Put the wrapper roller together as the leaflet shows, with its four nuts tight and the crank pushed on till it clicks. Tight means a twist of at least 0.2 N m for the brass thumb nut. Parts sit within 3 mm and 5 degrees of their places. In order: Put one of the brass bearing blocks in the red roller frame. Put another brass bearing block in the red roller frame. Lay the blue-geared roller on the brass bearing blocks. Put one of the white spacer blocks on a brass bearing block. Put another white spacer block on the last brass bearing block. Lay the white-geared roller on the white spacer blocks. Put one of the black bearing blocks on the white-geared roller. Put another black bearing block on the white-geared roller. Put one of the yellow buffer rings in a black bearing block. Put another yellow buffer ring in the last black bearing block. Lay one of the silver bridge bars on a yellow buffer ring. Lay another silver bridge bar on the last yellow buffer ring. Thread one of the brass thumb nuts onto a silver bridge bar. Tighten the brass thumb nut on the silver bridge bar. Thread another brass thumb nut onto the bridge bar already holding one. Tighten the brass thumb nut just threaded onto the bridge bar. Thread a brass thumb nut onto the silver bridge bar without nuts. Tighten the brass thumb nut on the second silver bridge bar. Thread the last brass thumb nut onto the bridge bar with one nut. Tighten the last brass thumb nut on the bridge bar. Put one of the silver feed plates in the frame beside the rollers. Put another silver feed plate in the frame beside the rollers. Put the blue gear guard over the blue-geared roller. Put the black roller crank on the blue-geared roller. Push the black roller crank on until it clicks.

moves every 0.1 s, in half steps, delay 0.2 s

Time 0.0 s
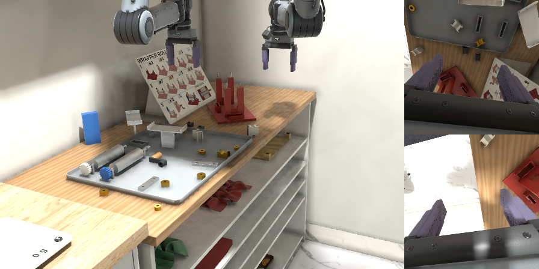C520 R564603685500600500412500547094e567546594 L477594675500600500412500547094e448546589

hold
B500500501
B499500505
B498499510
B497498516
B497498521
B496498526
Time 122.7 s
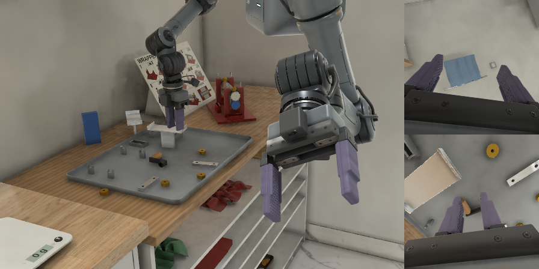C520 R468637621500600500575500434032e492541686 L529574379489554416581456461094e574588494

R468524406500488500500
R469524404500488500500e442532413
R467524403500486500500e437514407
R465524403500486500500e444512405
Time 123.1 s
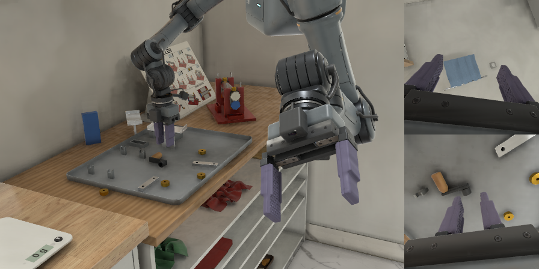C520 R461643600500600500581500442032e479551667 L529574379489554416581456461094e574588494

R468524408500488500500e460516408
R474520419500490500500
R477516434500490502500
R485514456
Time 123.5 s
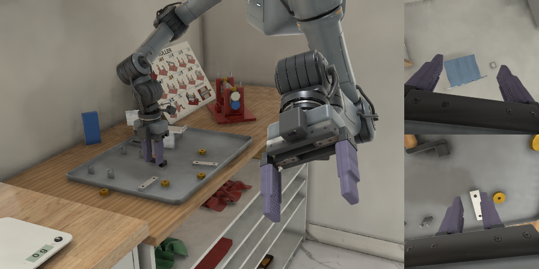C520 R454648580501600500587499450032e469554647 L529573379489554416581456461094e574588494

R492510478500498500500
R497506493500498500500
hold
hold
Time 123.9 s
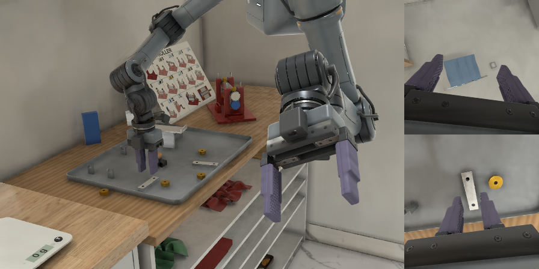C520 R452650573500600500588500453032e467555640 L528574379489554416581456461094e574588494

R502510502500500500505
R500520502
R500532502500502500500
R500540500
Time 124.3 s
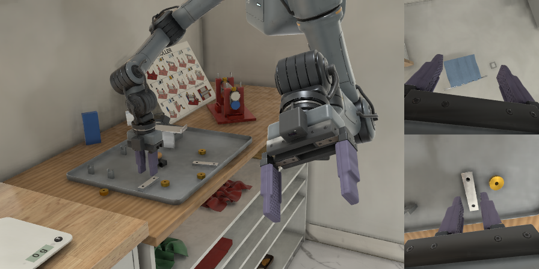C520 R451653573500600500588500453035e468556640 L529574379489554416581456461094e574588494

R500536502
R500524502
R498512500
hold
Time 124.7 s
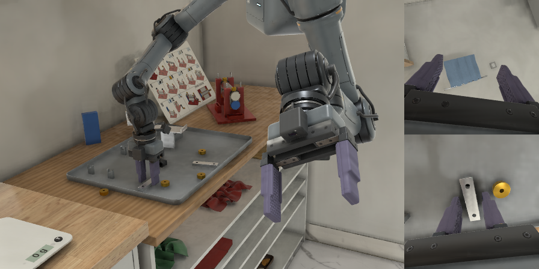C520 R451660574500600500588500452037e470559638 L529574379489554416581456461094e574588494

hold
R502498500500500502464
hold
hold
